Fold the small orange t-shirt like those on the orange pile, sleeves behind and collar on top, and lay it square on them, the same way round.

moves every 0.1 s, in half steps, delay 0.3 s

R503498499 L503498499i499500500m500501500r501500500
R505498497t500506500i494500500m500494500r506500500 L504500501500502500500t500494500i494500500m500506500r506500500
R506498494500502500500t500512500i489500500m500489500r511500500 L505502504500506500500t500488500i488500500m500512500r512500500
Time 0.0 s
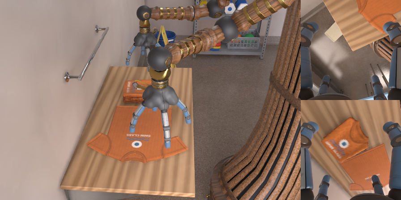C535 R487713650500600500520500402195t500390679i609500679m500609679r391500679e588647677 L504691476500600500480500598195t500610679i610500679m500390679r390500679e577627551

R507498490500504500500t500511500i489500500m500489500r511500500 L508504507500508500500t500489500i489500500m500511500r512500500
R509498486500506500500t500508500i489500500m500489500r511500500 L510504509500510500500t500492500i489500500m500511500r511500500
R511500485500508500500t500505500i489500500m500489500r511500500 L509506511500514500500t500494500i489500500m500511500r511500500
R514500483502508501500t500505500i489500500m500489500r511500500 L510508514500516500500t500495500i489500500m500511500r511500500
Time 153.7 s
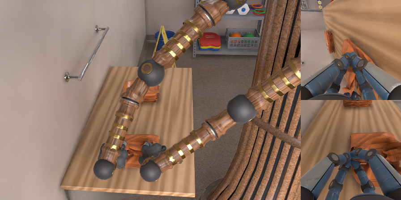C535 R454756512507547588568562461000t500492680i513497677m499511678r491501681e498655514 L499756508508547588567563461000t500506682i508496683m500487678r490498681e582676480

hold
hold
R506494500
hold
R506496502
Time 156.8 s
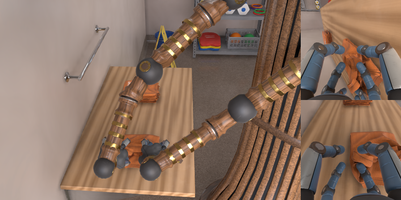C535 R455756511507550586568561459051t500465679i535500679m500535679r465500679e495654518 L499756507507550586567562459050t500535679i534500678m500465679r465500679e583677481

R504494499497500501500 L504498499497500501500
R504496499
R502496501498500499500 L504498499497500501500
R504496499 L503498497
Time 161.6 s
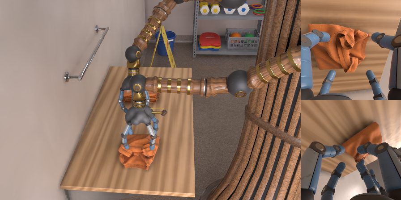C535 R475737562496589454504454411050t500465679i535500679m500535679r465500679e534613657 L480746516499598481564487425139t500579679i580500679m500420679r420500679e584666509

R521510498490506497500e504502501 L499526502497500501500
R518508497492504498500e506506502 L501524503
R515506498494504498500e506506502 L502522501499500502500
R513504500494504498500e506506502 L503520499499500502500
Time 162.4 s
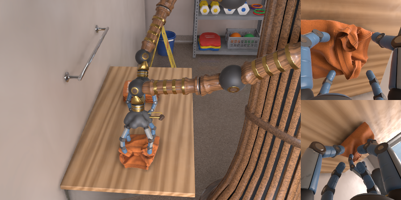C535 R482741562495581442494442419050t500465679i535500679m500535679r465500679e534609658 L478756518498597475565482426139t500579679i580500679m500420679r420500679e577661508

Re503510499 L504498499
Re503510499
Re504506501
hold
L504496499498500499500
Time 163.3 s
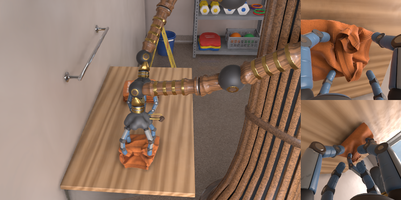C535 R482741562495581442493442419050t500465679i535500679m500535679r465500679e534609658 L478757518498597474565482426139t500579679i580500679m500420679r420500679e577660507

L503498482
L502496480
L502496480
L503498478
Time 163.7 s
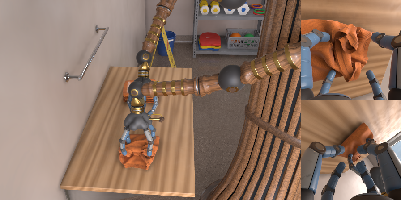C535 R482741562495581442493442419050t500465679i535500679m500535679r465500679e534609658 L478757515498597474565482426139t500579679i580500679m500420679r420500679e577661506

L503498478
L503496478
L502496480
L502498480
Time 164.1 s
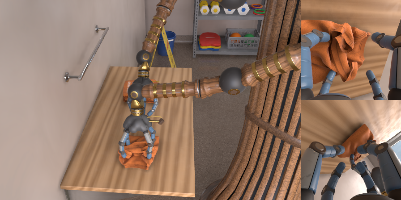C535 R482741562495581442493442419050t500465679i535500679m500535679r465500679e534609658 L478757511498597474565481426139t500579679i580500679m500420679r420500679e578663505

L500496479
L502496480
L502496480
L502496480
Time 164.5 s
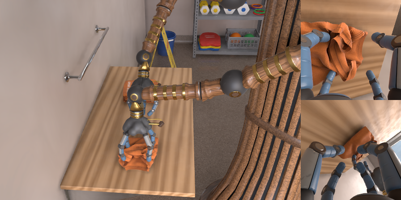C535 R482741562495581442493442419050t500465679i535500679m500535679r465500679e534609658 L477757506498597474565482426139t500579679i580500679m500420679r420500679e579665504

L502496480
L503496482
L503496484
L502496488
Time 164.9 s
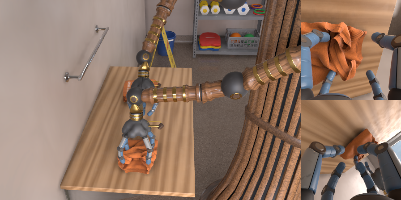C535 R482741562495581442493442419050t500465679i535500679m500535679r465500679e534609658 L477757502498597474565482426139t500579679i580500679m500420679r420500679e580666502

hold
L503498497
hold
hold
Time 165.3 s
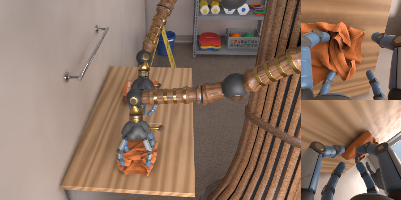C535 R482741562495581442493442419050t500465679i535500679m500535679r465500679e534609658 L477756500498597474565482426139t500579679i580500679m500420679r420500679e580667501

hold
Rt500497502i505500502m500503502r495500502
Rt500479506i525500506m500521506r475500506
Rt500456507i574500500m500548506r426500500
Rt500443501i596500481m500563499r404500482
Rt500451494i577500473m500552494r423500474
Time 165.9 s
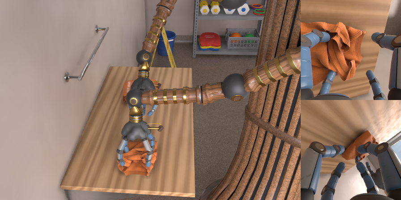C535 R482741562495581442493442419078t500450684i552500684m500548683r448500684e534609658 L477756499498597474565481426139t500579679i580500679m500420679r420500679e580667501

Rt500470493r461500477
Ri516500488r486500489
Rr495500496
Rr495500496
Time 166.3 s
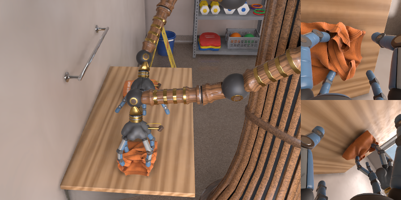C535 R482741562495581442493442419192t500394680i639500663m500606680r361500663e534609658 L477756499498597474565481426139t500579679i580500679m500420679r420500679e580667501

Rt500501500r497500497
Rt500511500m500495500r498500498
R503500497t500513500m500489500
R504500495t500510499m500490499 L503498499502500501500
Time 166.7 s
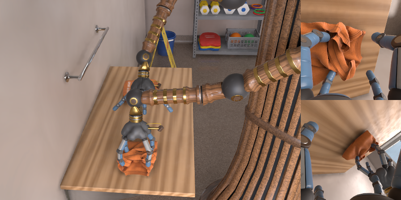C535 R482741562495581442493442419195t500390679i645500658m500609679r356500659e534609658 L477756499498597474565481426139t500579679i580500679m500420679r420500679e580667501

R502500494t500506499m500490499
R502502494t500505500m500490500e491504495 L504500499502500501500
R502502492t500505500m500488500e487502494 L504500499504500501500
R502502492502500501500t500506500m500488500e487502494
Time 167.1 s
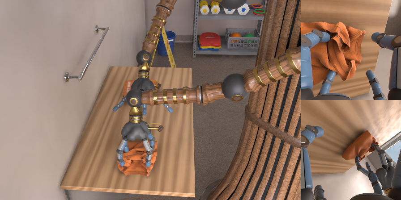C535 R482742561495581442493442419169t500406679i646500658m500595679r357500660e533609658 L477756499498597475565482426139t500579679i580500679m500420679r420500679e580667501

R500502492t500507500m500489500e486506491 L503500497504500499500
R501502490503500499500t500507500m500488500e484504491
R502504488t500508500m500488500e482504490 L503500497504500499500
R502506488502500501500t500508500m500488500e480502490 L504502499504500499500
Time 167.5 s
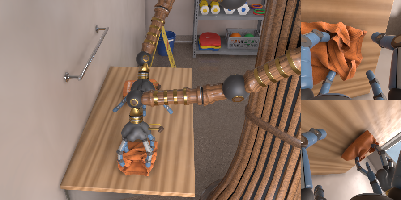C535 R482743560495582442493442419150t500413679i646500658m500582679r357500660e530608656 L477757499498597477565484425139t500579679i580500679m500420679r420500679e580668501

R502504488t500508500m500488500e480500490 L503500497504500499500
R502504488502500501500t500508500m500488500e477500486 L503500499504500501500
R500506485t500508500m500488500e477502486 L504500499506500502500
R502506486504500499500t500510500m500488500e474502483 L504500499506500500500
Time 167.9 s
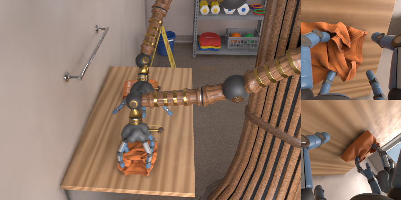C535 R482744557495582443493443418121t500424679i646500658m500565679r357500660e525607654 L477758499499598481565486425139t500579679i580500679m500420679r420500679e580668500

R502506488t500512500m500488500e476502484 L503500497504500499500
R502506488t500512500m500487500e476500484 L501500496504500499500
R502506488502500501500t500512500m500487500e476498484 L504502499506500500500
R502506488t500512500m500489500e480502485 L504500499506500500500
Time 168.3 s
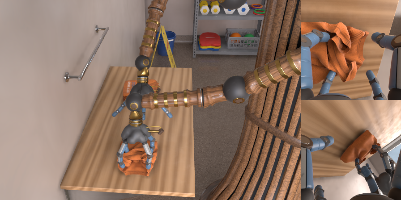C535 R481746555495583445492445417097t500436679i646500658m500552679r357500660e518606650 L477758499498599484565489424139t500579679i580500679m500420679r420500679e580668500

R502506488502500501500t500512500m500494500e488510490 L503500499504500499500
R502506488504500501500t500512500m500497500e492516491 L503500499504500499500
R502506488 L503500499506500500500
R502506486502500501500t500505498i498500502m500489496r499500499e492516491 L503500497
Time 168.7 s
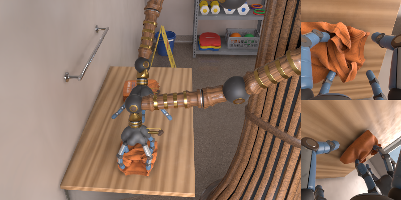C535 R481748552495584446492446416068t500452679i646500658m500539679r357500660e513605646 L477759499499599488564492424139t500579679i580500679m500420679r420500679e580668499

R502508486503500499500t500502500i501500500m500499500r497500497e495516494 L503500497504500501500
R502508488t500503500i500499500m500497499r497500498e499520496 L504500499506500500500
R502506488504500501500t500508497i497500502m500491496r500500499e504522499 L504500499506500500500
R504506487t500499500i500500499m500503500r497500498e508528500 L503500499504500499500
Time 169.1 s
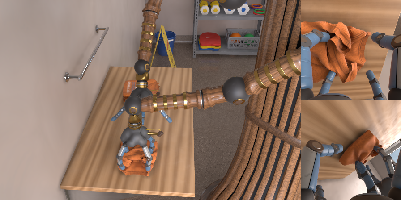C535 R481750550496585447492447415053t500460678i645500658m500533677r357500661e511607644 L477759499499600492564494424139t500579679i580500679m500420679r420500679e580669498

R504508487502500501500t500499501i505500496m500506502e508528500 L503500499
R502508488t500498502i506500495e503524497 L503500499502500501500
R502508488502500501500i503500497e499518496 L504500499504500501500
R504506489i503500497 L504500499
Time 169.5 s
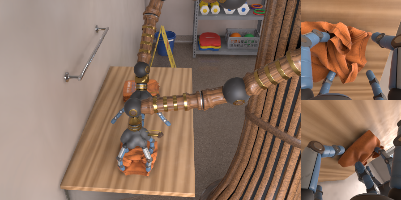C535 R480752548496586449493449414052t500462678i641500662m500534677r355500658e512612644 L477760499500600495564496423139t500579679i580500679m500420679r420500679e580669497

R504506489i502500498 L503500499
R504508489502500501500 L503500497503500499500
R504508489 L503500499
R501508490502500501500 L503500499502500501500
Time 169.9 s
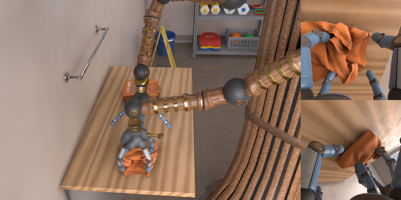C535 R480754545496586450493450414054t500463679i646500658m500537679r354500658e513615644 L477761499499600497564498423139t500579679i580500679m500420679r420500679e580669497

R501508490 L504500499502500501500
R504508489 L504500499504500501500
R504508489502500501500
R501508490 L504500499503500499500
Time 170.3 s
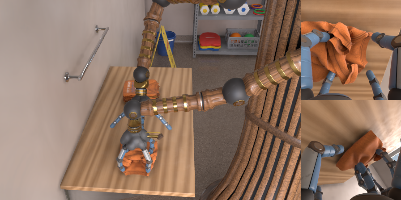C535 R480756543496587451493450413055t500463679i646500657m500537679r354500658e513619643 L477761499500600499564499423139t500579679i580500679m500420679r420500679e580669497

R503510490503500499500 L504500499503500499500
R503510490 L503500499
R503508490 L502498501502500501500
R502506492 L503498499
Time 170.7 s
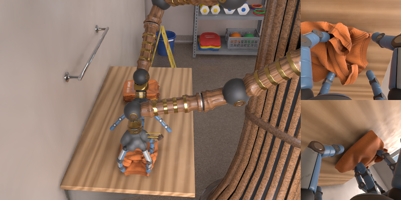C535 R480759541496587452493451413055t500463679i646500657m500537679r354500658e512622641 L477762499500600501564501423139t500579679i580500679m500420679r420500679e580669496

R502506492502502501500 L503498499502500501500
R502506492 L504500499
R504506493502500501500 L504498499502500501500
R502504494 L503498499
